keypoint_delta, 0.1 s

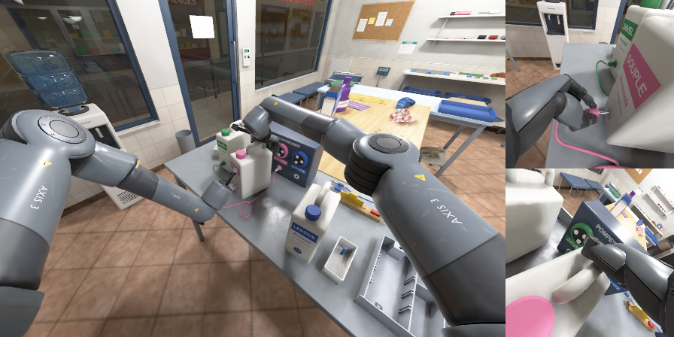R 51 420 596, -1 100 -2, 53 2 85, 0, tips 57 88 67, 27 87 124, 6 87 124, -16 88 120. L -104 543 510, 43 77 46, 83 -13 -55, 1, tips 14 -34 124, 24 -58 125, 6 -45 64, -14 -43 57. Base. Camera 1476, 0 63 77, 100 0 0

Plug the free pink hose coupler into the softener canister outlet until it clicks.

R497506495504501503503501503t500500501i500500500m500500500r500500500 L503497500498501503506500498t504483495i499517492m500500500r500500500 B500500500
